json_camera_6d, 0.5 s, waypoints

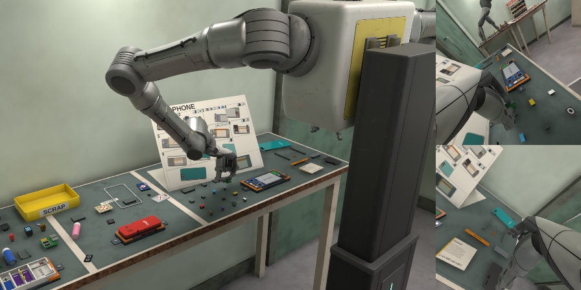R 433 -46 1670, -2 93 37, -63 -29 72, 104, tips 9 -10 133, 25 112 135, 7 113 135, -11 113 131. L 31 123 1470, 5 94 34, -76 26 -59, 4, tips 17 -36 122, 18 -66 124, 7 -47 75, -11 -45 66. Base. Camera 697, 2 -93 -37
{"right": {"position": [0.433, -0.046, 1.670], "rotation": [-0.773, 0.221, -0.595, -0.634, -0.294, 0.715], "gripper": 0.104, "thumb": [0.009, -0.010, 0.133], "index": [0.025, 0.112, 0.135], "middle": [0.007, 0.113, 0.135], "ring": [-0.011, 0.113, 0.131]}, "left": {"position": [0.031, 0.123, 1.470], "rotation": [0.643, 0.232, -0.729, -0.764, 0.259, -0.591], "gripper": 0.004, "thumb": [0.017, -0.036, 0.122], "index": [0.018, -0.066, 0.124], "middle": [0.007, -0.047, 0.075], "ring": [-0.011, -0.045, 0.066]}, "base": [0.000, 0.000, 0.000]}

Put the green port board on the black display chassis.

{"right": {"position": [0.433, -0.046, 1.670], "rotation": [-0.773, 0.221, -0.595, -0.634, -0.294, 0.715], "gripper": 0.104, "thumb": [0.009, -0.010, 0.133], "index": [0.025, 0.112, 0.135], "middle": [0.007, 0.113, 0.135], "ring": [-0.011, 0.113, 0.131]}, "left": {"position": [0.169, 0.091, 1.558], "rotation": [0.649, 0.255, -0.717, -0.759, 0.291, -0.583], "gripper": 0.000, "thumb": [0.017, -0.039, 0.122], "index": [0.018, -0.064, 0.123], "middle": [0.007, -0.047, 0.074], "ring": [-0.011, -0.045, 0.066]}, "base": [0.000, 0.000, 0.000]}
